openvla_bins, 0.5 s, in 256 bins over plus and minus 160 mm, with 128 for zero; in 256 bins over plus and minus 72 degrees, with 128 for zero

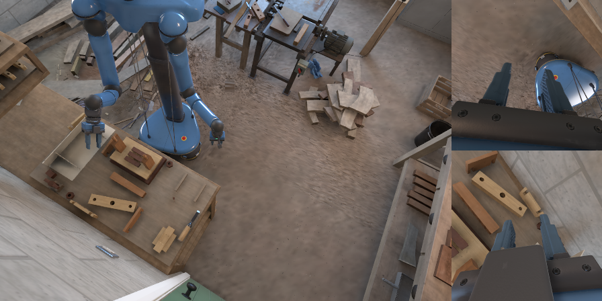R -676 -23 1333, -14 95 29, -69 11 -72, 40. L -60 -52 1736, -5 40 92, -100 -1 -5, 45. Base. Camera 2443, 5 -39 -92

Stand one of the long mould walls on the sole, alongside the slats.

37 101 126 119 144 148 108 128 128 128 128 128 128 123 128 128 128
